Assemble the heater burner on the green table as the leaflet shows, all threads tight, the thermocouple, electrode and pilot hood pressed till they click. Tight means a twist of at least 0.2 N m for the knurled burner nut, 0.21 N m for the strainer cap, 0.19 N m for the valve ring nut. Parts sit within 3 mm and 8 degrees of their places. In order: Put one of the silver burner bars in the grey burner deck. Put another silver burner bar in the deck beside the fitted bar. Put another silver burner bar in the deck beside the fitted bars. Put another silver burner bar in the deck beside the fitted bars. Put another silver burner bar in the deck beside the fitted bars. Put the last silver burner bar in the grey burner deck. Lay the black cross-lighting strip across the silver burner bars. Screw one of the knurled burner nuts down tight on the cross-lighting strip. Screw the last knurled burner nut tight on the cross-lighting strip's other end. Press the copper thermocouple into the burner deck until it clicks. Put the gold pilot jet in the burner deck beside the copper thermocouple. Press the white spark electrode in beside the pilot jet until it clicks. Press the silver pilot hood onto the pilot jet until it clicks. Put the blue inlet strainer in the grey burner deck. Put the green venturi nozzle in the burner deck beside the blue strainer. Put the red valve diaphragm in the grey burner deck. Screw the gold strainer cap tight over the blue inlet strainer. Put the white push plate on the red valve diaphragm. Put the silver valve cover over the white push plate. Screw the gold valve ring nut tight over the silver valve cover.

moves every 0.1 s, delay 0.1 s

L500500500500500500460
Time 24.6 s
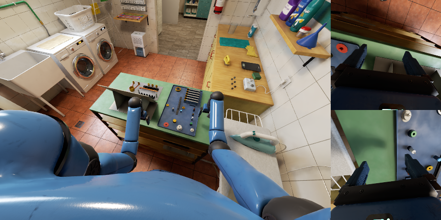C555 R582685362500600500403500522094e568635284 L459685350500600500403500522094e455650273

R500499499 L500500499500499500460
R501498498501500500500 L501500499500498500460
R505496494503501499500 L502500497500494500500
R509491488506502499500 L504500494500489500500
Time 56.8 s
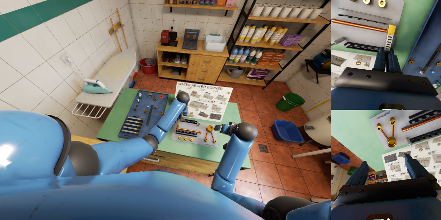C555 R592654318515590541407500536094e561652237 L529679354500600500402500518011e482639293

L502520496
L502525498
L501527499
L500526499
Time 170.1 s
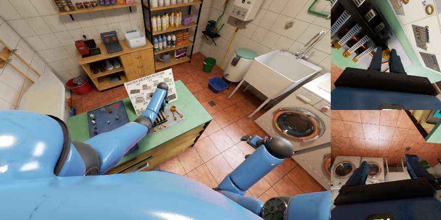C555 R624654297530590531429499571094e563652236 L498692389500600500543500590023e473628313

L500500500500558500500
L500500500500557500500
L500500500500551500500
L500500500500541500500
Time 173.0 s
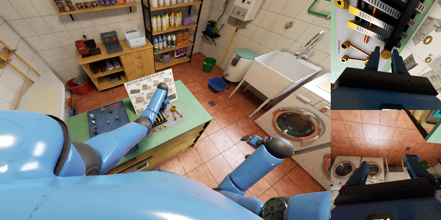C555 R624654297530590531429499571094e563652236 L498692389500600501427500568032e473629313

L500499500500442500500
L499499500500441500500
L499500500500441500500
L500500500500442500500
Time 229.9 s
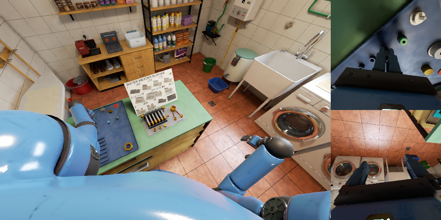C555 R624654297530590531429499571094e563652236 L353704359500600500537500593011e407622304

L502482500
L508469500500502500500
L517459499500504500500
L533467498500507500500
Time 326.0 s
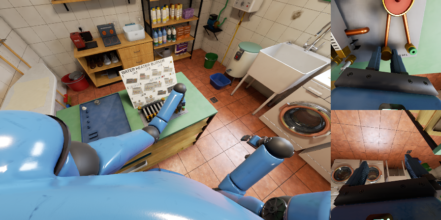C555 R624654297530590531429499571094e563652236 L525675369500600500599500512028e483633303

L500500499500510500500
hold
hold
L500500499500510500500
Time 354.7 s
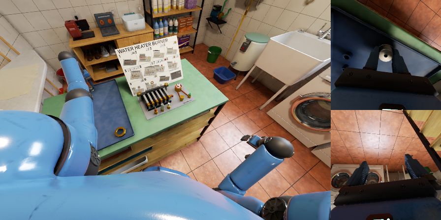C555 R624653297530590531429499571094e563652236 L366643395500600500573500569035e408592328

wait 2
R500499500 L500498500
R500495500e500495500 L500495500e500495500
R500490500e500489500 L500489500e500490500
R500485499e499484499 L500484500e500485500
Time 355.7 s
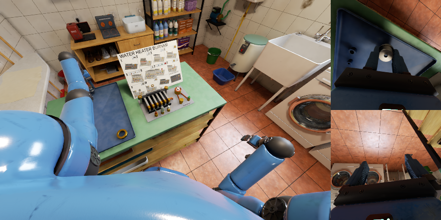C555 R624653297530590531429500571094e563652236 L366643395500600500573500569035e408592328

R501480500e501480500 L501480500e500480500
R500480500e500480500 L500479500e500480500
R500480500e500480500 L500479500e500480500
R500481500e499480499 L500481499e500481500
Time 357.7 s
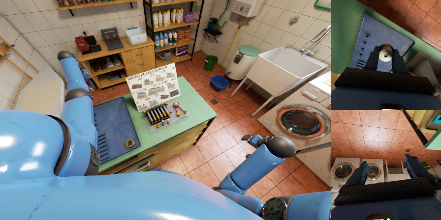C555 R624652297530590531429500571094e564652237 L366642395500600500573500569035e408592328

L500497500
hold
hold
hold
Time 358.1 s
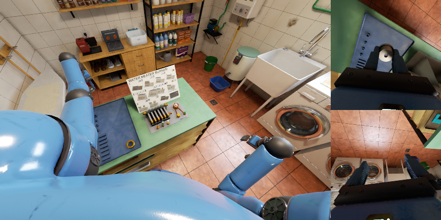C555 R624654297530590531429499571094e563652236 L366644395500600500573500569035e408592328

hold
B500498500
B502489501
B505474501
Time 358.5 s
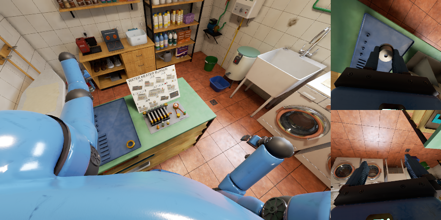C555 R624653297530590531429500571094e563652236 L366644395500600500573500569035e409592328

B508460501
B509452500
B510449500
L505496500500500501500 B509454501
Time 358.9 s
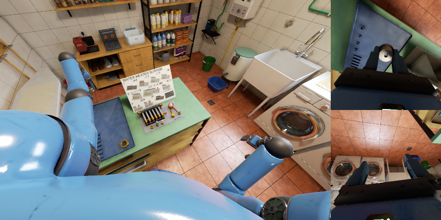C555 R625653297531590531429500571094e565652236 L366644395501600500572500569035e410592328

L498500499 B506466501
B503482500
hold
hold
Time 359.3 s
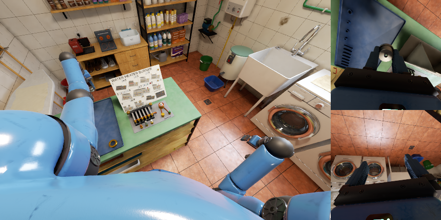C555 R623655297529591531429499571094e560652236 L365642395499600500573501569035e405593328

hold
hold
hold
hold
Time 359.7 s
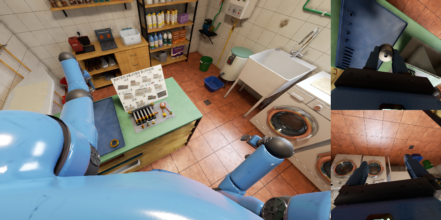C555 R625653297531590531429500571094e565652236 L367644395501600500572500569035e411593328

hold
hold
hold
hold
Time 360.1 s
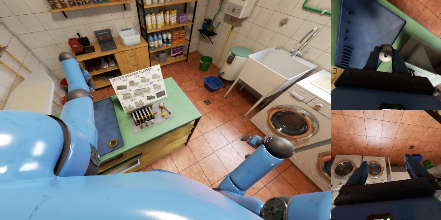C555 R624654297530590531429499571094e562652236 L366643395499600500573500569035e407593328

L505500497500501500500
L512501493500502500500
L523506485500504500500
L531509478500505500500
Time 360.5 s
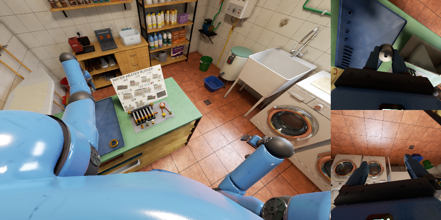C555 R624653297530590531429500571094e563652236 L368644394500600500574500568035e410597326

L539521474500507500500
L551539472499508500500
L560549473499509499500
L563544478499510499500
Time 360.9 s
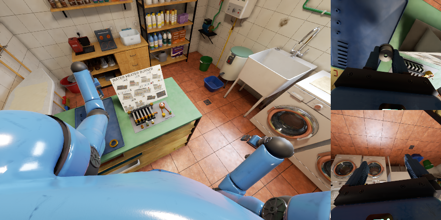C555 R624653297530590531429500571094e563652236 L385654384499600501580500560035e422621316

L563533484500511500500
L563523490500512500500
L562515496499513499500
L561510502499513499500
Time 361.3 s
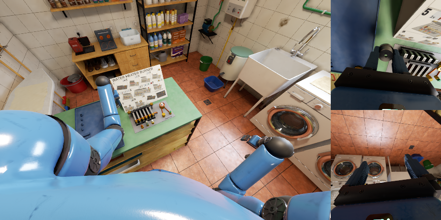C555 R624653297530590531430500571094e563652236 L413669376499600501589500546035e437636304

L561505506500513500500
L561499510501513500500
L561494514500512499500
L561491517500511499500
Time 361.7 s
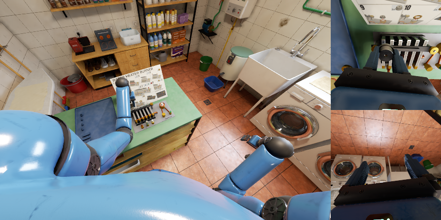C555 R624653297530590531429500571094e563652236 L437672378499600500596501530035e449638303

L561494519500511500500
L561504521500512500500
L560512523500512499500
L558515524501511499500
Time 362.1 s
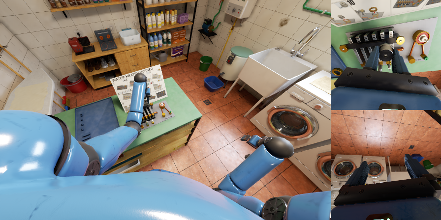C555 R624653297530590531430500571094e563652236 L467671387499600500600501510035e459633311

L553515522501510499500
L544513518501508499500
L531509513501506499500
L517505507501504500500
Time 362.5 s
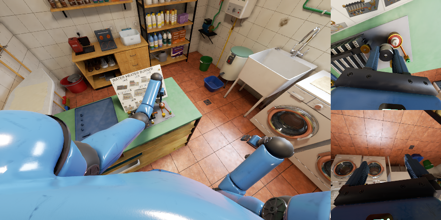C555 R624654297530590531429500571094e563652236 L490678396500600500600500495035e470624319

L506502503
hold
hold
hold
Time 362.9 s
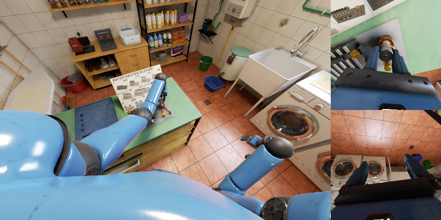C555 R624653297530590531429499571094e563652236 L495679399500600501600500491035e473621321

hold
hold
L500499500
L501499500
hold
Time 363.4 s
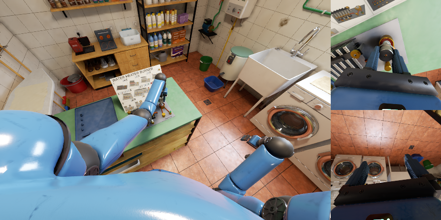C555 R624653297530590531429499571094e563652236 L495679399500600501600500491035e473621321

hold
hold
L500505499
L500512499499500499500
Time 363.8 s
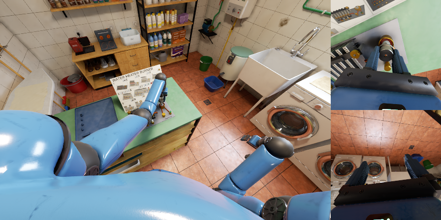C555 R624653297530590531429499571094e563652236 L495679399500600501600500491035e473621321

L501518499
L501521500
L500519499
L500514499
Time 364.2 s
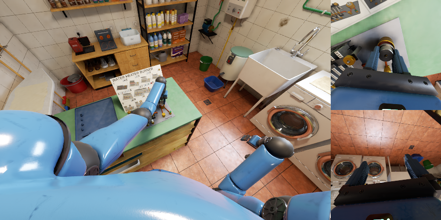C555 R624653297530590531429500571094e563652236 L495688398500600499600499491035e473620322

L500508500
L500503500
hold
hold
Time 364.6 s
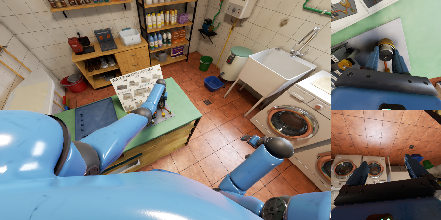C555 R624653297530590531429499571094e563652236 L495691398501600500600499491035e473619323

L500500500500500500537
hold
hold
hold
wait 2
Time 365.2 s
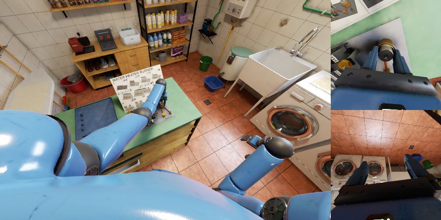C555 R624653297530590531429499571094e563652236 L495691398500600500600499491048e473619323

hold
hold
L500494500
L499485499
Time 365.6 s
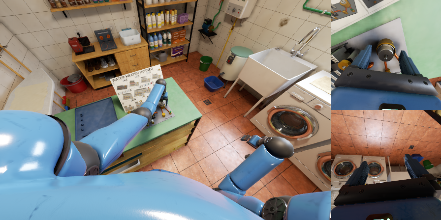C555 R624653297530590531429499571094e563652236 L495691398501600500600499491072e473619323

L492477496500494500500
L481471491500485500500
L467475484500472500500
L453487474499459500500
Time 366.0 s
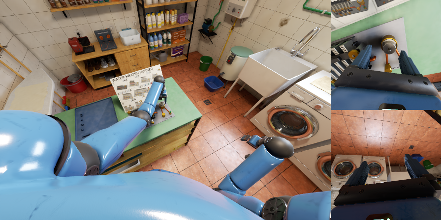C555 R624654297530590531429499571094e563652236 L493684397501600500600499498072e470624319

L446497465499450500500
L445502459499446500500
L446505455499445501500
L449507452499445501500
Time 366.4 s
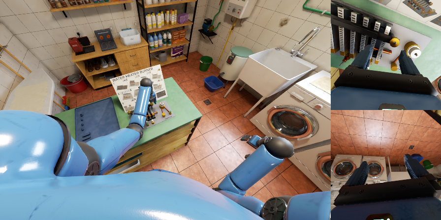C555 R624653297530590531429499571094e563652236 L470679383501600501575499566072e460637305

L452508450499444500500
L454508448499444500500
L455509446499444501500
L456510445499444501500
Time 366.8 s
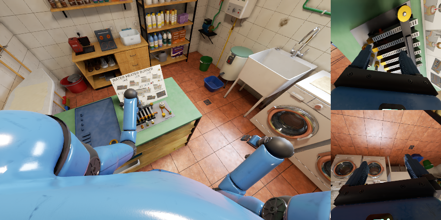C555 R624653297530590531429499571094e563652236 L449682361501600501501499600072e452647284

L457510445499444500500
L457507445499445500500
L457506445499445501500
L457505447499446501500
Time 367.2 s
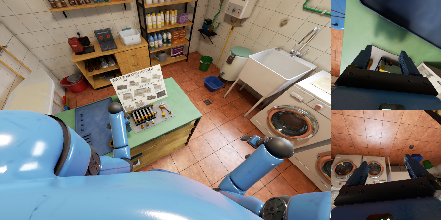C555 R624653297530590531429499571094e563652236 L430685337501600501426500568072e451652264

L461505454499451500500
L467505463499460500500
L476505475499472501500
L487503486499484501500
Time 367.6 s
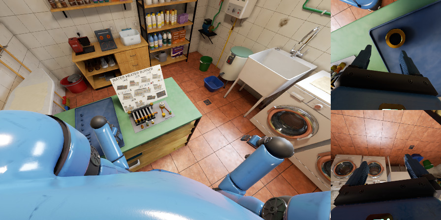C555 R624653297530590531429499571094e563652236 L413687317501600501400501502072e455652253

L494501494500493501500
hold
hold
hold
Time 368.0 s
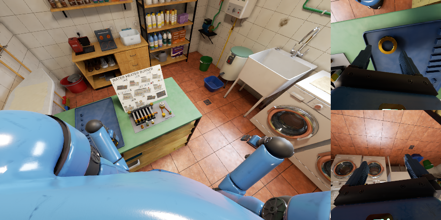C555 R624653297530590531429499571094e563652236 L410688314500600501401500488072e456652252

L498506500499500500500
L496512500
L496517500
L498521499
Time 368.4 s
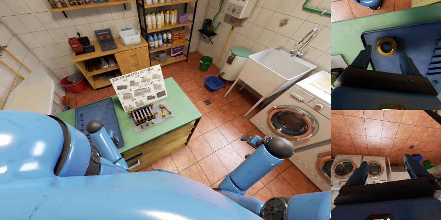C555 R624653297530590531429499571094e563652236 L409692314500600500401500488072e456652252

L499521499
L500517500
L500511500
L500506500
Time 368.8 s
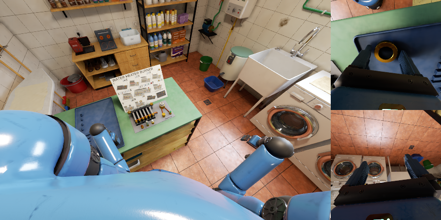C555 R624653297530590531429499571094e563652236 L408700313500600500401500488072e457652251

hold
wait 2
L500500500500500500460
L500500500500500500460
L500499500500500500460
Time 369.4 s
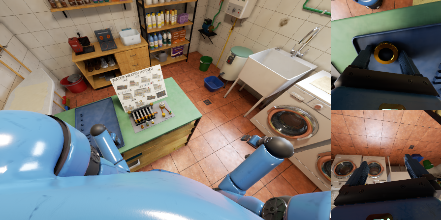C555 R624653297530590531429499571094e563652236 L408701313500600500401500488072e457652251

L500499500500500500460
L500500500500500500490
L500500500500500500490
L500499500500500500490
L500498500
L500494500
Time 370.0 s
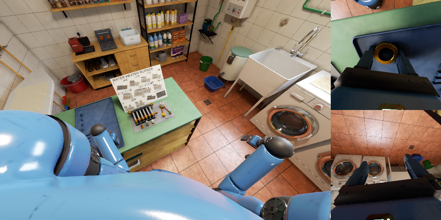C555 R624653297530590531429499571094e563652236 L408701313500600500401500488058e457652251

L501487501
L504475507500498500500
L509462518500495500500
L517465532500492500500
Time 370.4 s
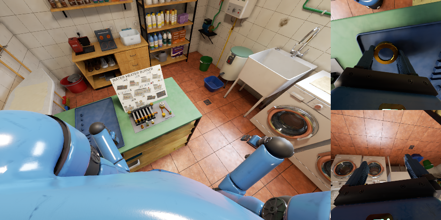C555 R624653297530590531429499571094e563652236 L409695315500600500401500486058e456652252

L527482546500489499500
L535494554500486499500
L541496555500485499500
L546494553501484500500
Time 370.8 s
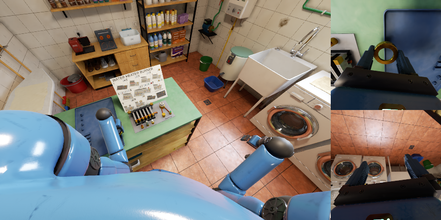C555 R624653297530590531429499571094e563652236 L418686330500600499404499473058e450652264

L550493550501484500500
L552491546501484499500
L553488544501484499500
L554488544501485499500
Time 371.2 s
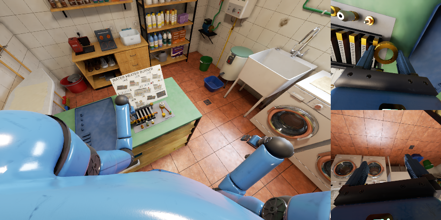C555 R624653297530590531429500571094e563652236 L441683355499600499414499449058e451649280

L555491543500485499500
L556495542500484500500
L557498542501484500500
L556501542501485499500
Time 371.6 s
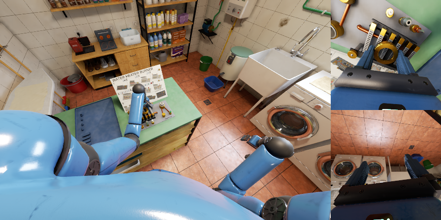C555 R624653297530590531429500571094e563652236 L465679374499600499429499430058e458642297

L554503542501485499500
L547504538501486500500
L538504532501489500500
L526503523501492499500
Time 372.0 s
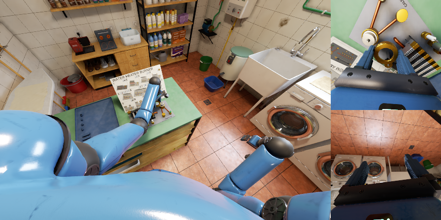C555 R624653297530590531429500571094e563652236 L487681391499600499446499416058e468629315

L513501512501495499500
L505500505
hold
hold
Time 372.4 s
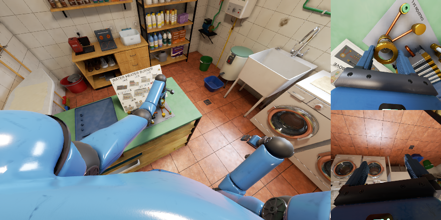C555 R624654297530590531429500571094e563652236 L495682398500600500453500412058e473621321

hold
hold
L500505500
L500510500
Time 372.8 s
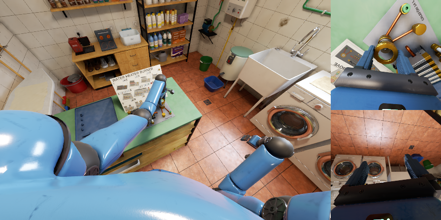C555 R624653297530590531429499571094e563652236 L495682398500600500453500412058e473621321

L500512500
L500511500
L500508500
L500504500
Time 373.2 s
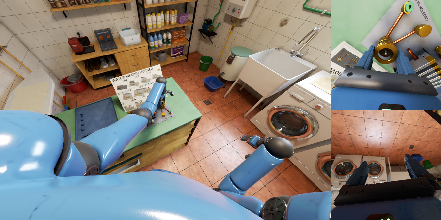C555 R624653297530590531429500571094e563652236 L495687398500600500453500412058e473620322

hold
hold
hold
L500502500
L500505500
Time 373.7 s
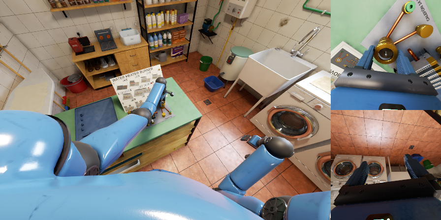C555 R624653297530590531429499571094e563652236 L495688398500600500453500412058e473620322

L500507500
L500508500
L500507500
L500504499
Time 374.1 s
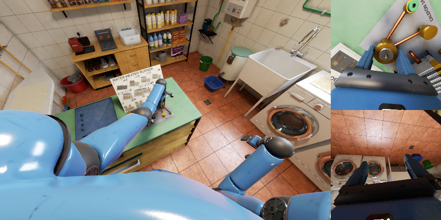C555 R624653297530590531429499571094e563652236 L495691398500600500453500412058e473619323

L500501500
hold
hold
L500500500501515500500
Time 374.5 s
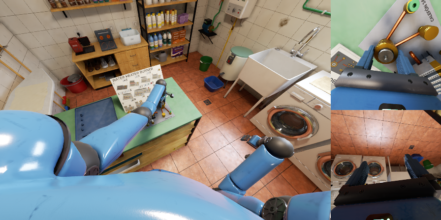C555 R624653297530590531429499571094e563652236 L495692398500600500453500412058e473619323

L500500500501531500500
L500500500500543500500
L500500500500551500500
L500500500500555500500
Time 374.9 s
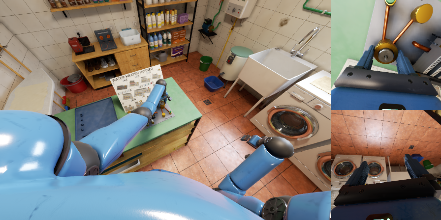C555 R624653297530590531429499571094e563652236 L495692398500600500416500446058e473619323

L500500500500555500500
L500500500500555499500
L500500500500555499500
L500500500500555500500
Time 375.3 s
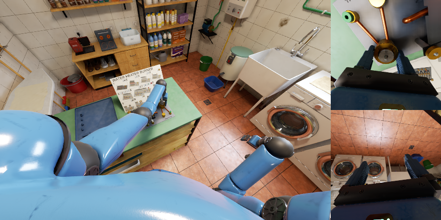C555 R624653297530590531429499571094e563652236 L495692398500600500404500527058e473619323

L500500500500554500500
L500500500500555500500
L499500500500555500500
L499500500499555500500
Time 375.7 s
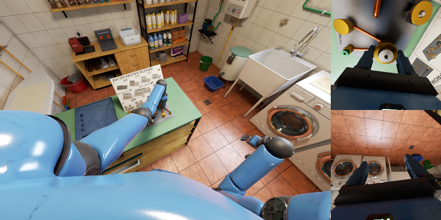C555 R624653297530590531429499571094e563652236 L495692398500600500455499589058e473619323

L499500500499555500500
L499500500499555500500
L499500500499555500500
L499500500499555500500
